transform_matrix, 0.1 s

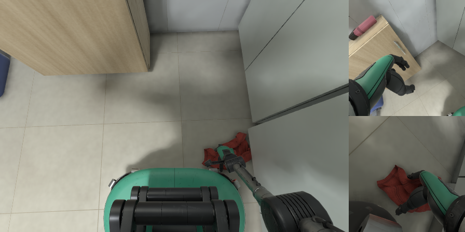R 260 -238 38, -42 -6 -91, 91 0 -42, 96, tips 15 -9 124, 24 103 125, 7 103 125, -10 40 66, -21 39 60. L 457 195 807, -5 -14 -99, -99 9 4, 54, tips 15 -12 124, 24 -82 125, 7 -81 125, -10 -40 66, -22 -39 59. Base. Head 0 46. Camera 283 0 949, 23 0 -97, 0 -100 0
right matrix: -0.029 0.907 -0.419 0.260 0.998 0.003 -0.061 -0.238 -0.054 -0.420 -0.906 0.038; gripper: 0.096; thumb: 0.015 -0.009 0.124; index: 0.024 0.103 0.125; middle: 0.007 0.103 0.125; ring: -0.010 0.040 0.066; little: -0.021 0.039 0.060
left matrix: -0.087 -0.995 -0.050 0.457 -0.986 0.094 -0.138 0.195 0.142 0.037 -0.989 0.807; gripper: 0.054; thumb: 0.015 -0.012 0.124; index: 0.024 -0.082 0.125; middle: 0.007 -0.081 0.125; ring: -0.010 -0.040 0.066; little: -0.022 -0.039 0.059
base: 0.000 0.000 0.000
head: 0.001 0.801

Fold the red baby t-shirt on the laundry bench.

right matrix: -0.028 0.907 -0.420 0.258 0.998 0.003 -0.060 -0.237 -0.054 -0.421 -0.906 0.037; thumb: 0.015 -0.008 0.124; middle: 0.007 0.102 0.125
left middle: 0.007 -0.082 0.125; little: -0.021 -0.039 0.059
